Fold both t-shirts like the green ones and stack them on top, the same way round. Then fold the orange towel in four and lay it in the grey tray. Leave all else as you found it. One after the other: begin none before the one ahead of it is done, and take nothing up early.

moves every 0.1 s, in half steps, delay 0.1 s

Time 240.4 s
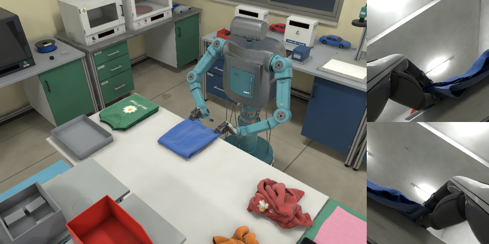C537 R505797655452511413495401491002t516535626i522552626m506553626e512774754 L542797620415510449509599505003t516466625i522449626m505448626e643777631

R500502500 L500502500
L500502500
R500502500
L500502500
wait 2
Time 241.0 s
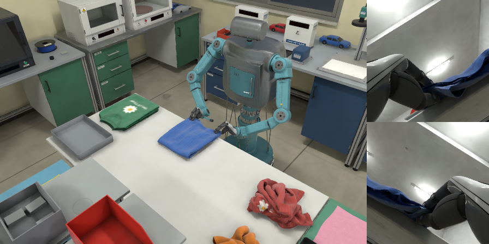C537 R505797655452510413495401491002t516535626i522552626m506553626e512774754 L541797620415510449509600505003t516466625i522449626m505448626e643778631

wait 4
R498486498504500499500 L498484500503500496500
R498470498507500497500 L496470497505500493500
R496458497509500495500e471476520 L497460495506500491500
R497454495511500494500 L497454495506500489500
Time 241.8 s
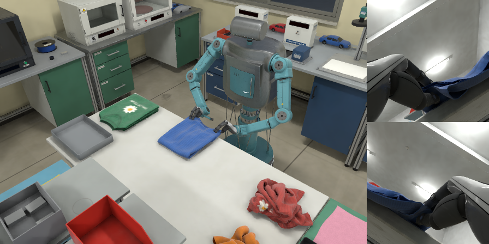C537 R505794655452513414494401488002t516535626i522552626m506553626e510772756 L541794619415513449511599507003t516466625i522449626m505448626e645776630

R495450493511500494500 L495448493508500489500
R493446493511498494500 L495446495508500487500
R493444493513498494500 L493442493508500487500e518476475
R491438492513500492500 L491440491508500487500e512474474
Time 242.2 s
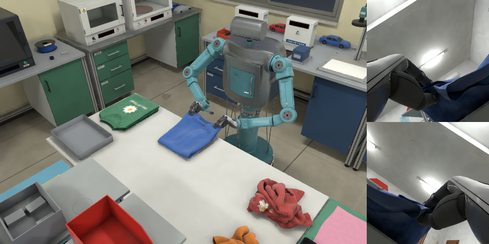C537 R504784653453523415489403480002t516535626i522552626m506553626e504767760 L540784618417523450520597512003t516466625i522449626m505448626e650773625

R490436488515500492500 L488436488508500485500e508474475
R486434486515500492500 L486436486509500483500e504474474
R484434483518500491500 L484432483509500483500e497472471
R482432483518500489500 L482432483511500483500e489468468
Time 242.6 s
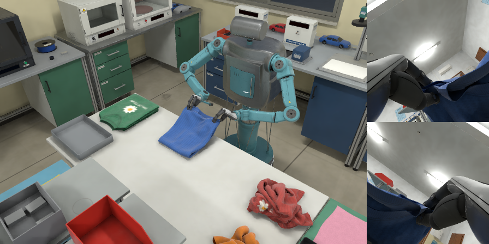C537 R502771651454535418483406469002t516535626i522552626m506553626e498760763 L538771616420536452531593519003t516466625i522449626m505448626e652767620

R482428483518500491500 L483430481511500483500e481462465
R483428481518500491500 L481430481511500482500
R483428481518500489500e469446479 L482428483511500482500
R484428483518500489500e469440477 L484428485511502482500
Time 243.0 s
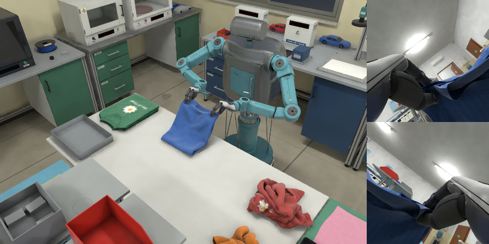C537 R498757647457549424477413457002t516535626i522552626m506553626e492751761 L534757612426549455542587526003t516466625i522449626m505448626e648759612

R488428488518500491500e473440477 L488428488511502483500
R490428488516500490500e477442478 L490428488509500483500
R489428490516500490500e481440479 L489430490509500483500
R491430491515500492500e483440477 L489430490508500485500
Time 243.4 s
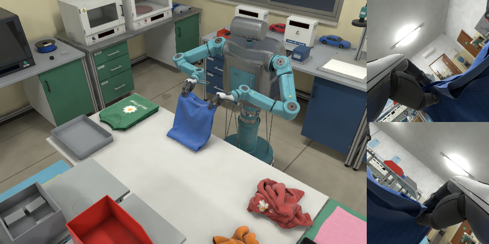C537 R495742644461561431471421447002t516535626i522552626m506553626e487738756 L531742609432561459553579531003t516466625i522449626m505448626e642748605

R493432491513500492500e487442478 L491432491508500487500
R493434491513500492500 L491432492508500487500
R491434492513500492500 L491434492508500487500
R493438493513500492500 L491438492508500487500
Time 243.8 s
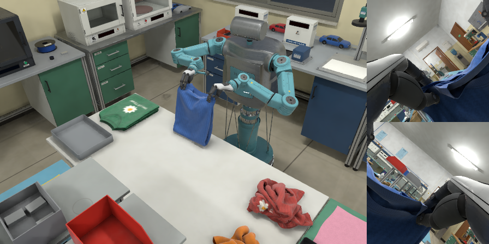C537 R494727643465570438466429439002t516535626i522552626m506553626e484726751 L529727607439570463560571536003t516466625i522449626m505448626e635736601

R493440493511500494500 L493442493508500489500
R495444493511500494500 L495444493508500489500
R497448495511500496500e501452484 L494448497506500489500
R497452495509500495500 L496452497506500491500e480454499
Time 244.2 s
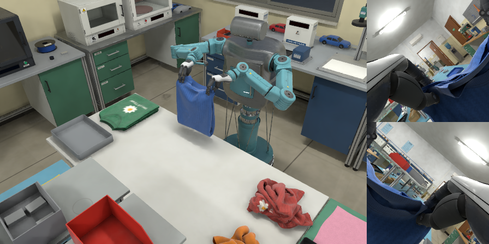C537 R492715641469577444463436433002t516535626i522552626m506553626e483716747 L528715606446577468566563540003t516466625i522449626m505448625e629726600

R496458497509500495500 L498458498505500493500
R500462498507500495500 L498464498503500494500
R500478500 L498478500501500496500
L498492500500500498500
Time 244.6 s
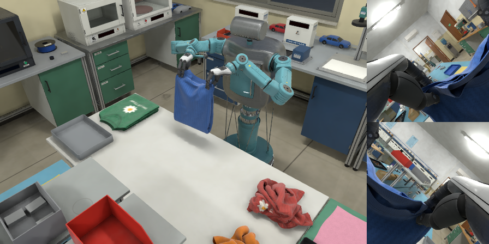C537 R492706641472582449461442429002t516535626i522552626m506553626e484708744 L528706606450582470570558542002t516466625i522449626m505449625e625718600

hold
hold
hold
hold
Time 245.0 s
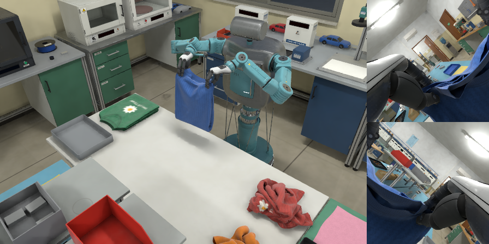C537 R492705641472582450460442429002t516535626i522552626m506553626e484708744 L527705606451582471570557542002t516466625i522449626m505449625e624717600

hold
hold
hold
hold
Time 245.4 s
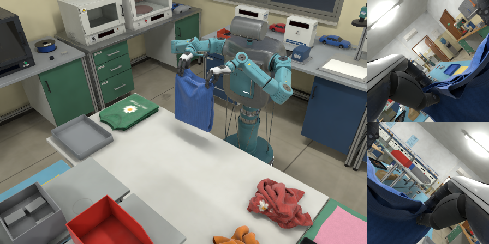C537 R492705641472582450460442429002t516535626i522552626m506553626e484708744 L527705606451582471570557542002t516466625i522449626m505449625e624717600

hold
hold
hold
hold
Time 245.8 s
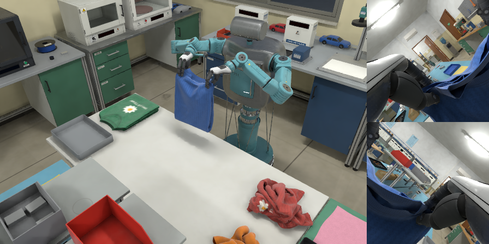C537 R492705641472582450460442429002t516535626i522552626m506553626e484708744 L527705606451582471570557542002t516466625i522449626m505449625e624717600

hold
hold
hold
hold
hold
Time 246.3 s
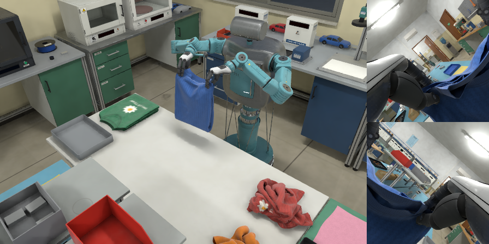C537 R492705641472582450460442429002t516535626i522552626m506553626e484708744 L527705606451582471570557542002t516466625i522449626m505449625e624717600

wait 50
R512496512504500499500 L513496510503500496500
R524494524507500497500 L526494524503500494500
R535492534509500497500 L537492534503500492500
R542492539509500495500 L542492539506500491500
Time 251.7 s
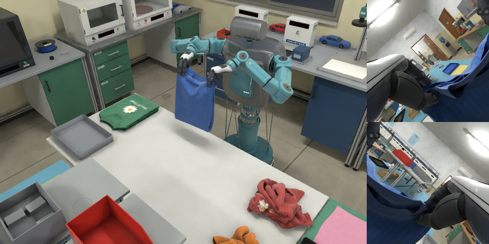C537 R494705643473583451460444427002t516535626i522552626m506553626e484706744 L530705608453583472572555543002t516466625i522449626m505449625e625716600

R546492544511500494500 L546490544508500489500
R547490548511502494500 L549490546506500489500
R549490548511502494500e503468505 L549490548506500489500e502470500
R549490546511500494500 L549490548506502489500
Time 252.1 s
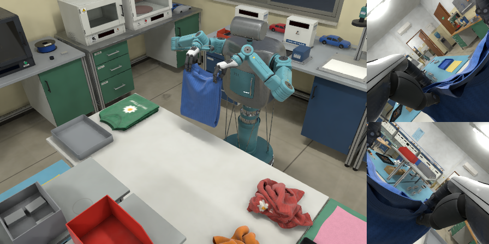C537 R504703653476587457457451424002t516535626i522552626m506553626e484703745 L540703617458587475575549545002t516467625i522449626m505449625e625712599

R548492544511500494500 L548492544506502489500e506466501
R544492541511500494500 L544492541506500489500e512454502
R537494536511500496500 L537492534506500491500e520448503
R530494529509500495500 L530494529505500493500e518458503
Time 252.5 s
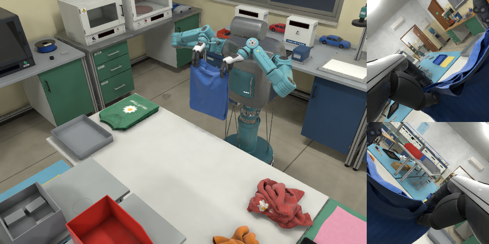C537 R514702663480591464455459421002t516535626i522552626m506553626e485697746 L550701627465591479579541546002t516467625i522449626m505449625e627705600

R518496515 L518496517e510478502
Le502494500
R500500500
L498500500500500498500
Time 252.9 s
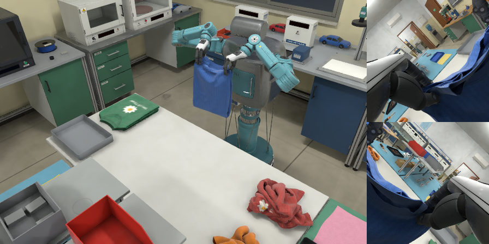C537 R519701667482593467454463419002t516535626i522552626m506553626e486694745 L555701631467593481580538547002t516467625i522449626m505449625e629699600

L500500500
hold
hold
B501497500
